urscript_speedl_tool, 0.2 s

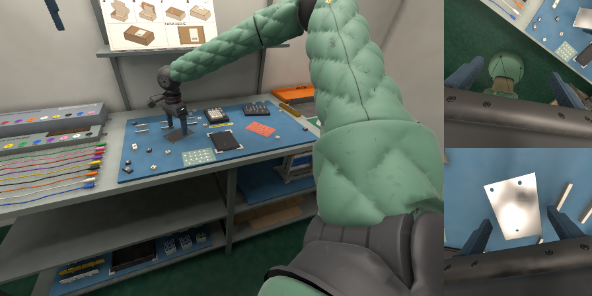R -190 414 692, 0 100 0, -72 0 70, 93. L -349 23 375, 0 100 0, 77 0 64, 110. Base. Camera 459, 0 60 80, 100 0 0

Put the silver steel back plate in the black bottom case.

speedl(in_tool([-0.006, -0.005, 0.042, 0.00, 0.00, 0.00]), a=5) # right
rq_move(39) # right
speedl(in_tool([0.000, 0.000, 0.000, 0.00, 0.00, 0.00]), a=5) # left
rq_move(0) # left
set_base([0.000, 0.000, 0.00])
